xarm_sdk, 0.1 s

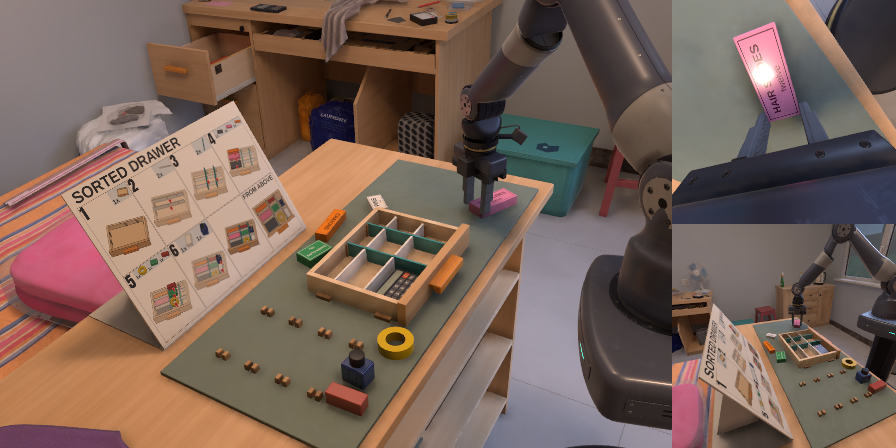R 359 -391 37, 0 0 -100, -72 70 0, 41. Base. Camera 284 801 741, 26 -81 -53, -96 -26 -7
arm.set_servo_cartesian([358.6, -390.8, 36.8, 179.9, 0.2, -134.1])
arm.set_gripper_position(316)
base.move(0.0, 0.0, 0.0)

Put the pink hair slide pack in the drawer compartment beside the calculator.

arm.set_servo_cartesian([358.2, -390.8, 40.2, 179.9, 0.2, -134.1])
arm.set_gripper_position(280)
base.move(-0.1, 0.0, 0.0)
